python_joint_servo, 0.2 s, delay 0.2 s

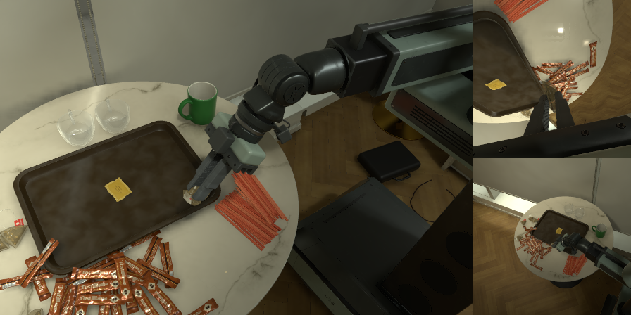R joints -77 49 4 -54 -7, 194 706 185, 7 59 -80, -99 12 0, 13. Torso joints 641. Camera -171 959 794, 48 -45 -75, -61 -79 8
arm.servo_j([-1.348, 0.049, 0.075, -0.938, -0.123])
arm.gripper.move(0.013)
torso.move(0.641)

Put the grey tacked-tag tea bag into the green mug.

arm.servo_j([-1.255, 0.026, 0.120, -0.941, -0.200])
